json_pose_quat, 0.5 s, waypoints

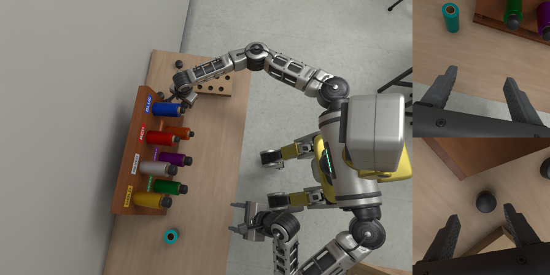R 558 -365 77, 4 -1 -100, 74 -67 3, 60. L 429 137 285, 57 -16 -81, -23 -97 3, 64. Base. Camera 511 85 1228, -2 -23 -97, -99 12 0
{"right": {"position": [0.558, -0.365, 0.077], "rotation": [0.012, 0.914, 0.405, 0.016], "gripper": 0.060}, "left": {"position": [0.429, 0.137, 0.285], "rotation": [0.051, 0.945, -0.106, 0.306], "gripper": 0.064}, "base": [0.000, 0.000, 0.000]}

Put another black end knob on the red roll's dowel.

{"right": {"position": [0.562, -0.373, 0.072], "rotation": [-0.003, 0.916, 0.401, -0.001]}}
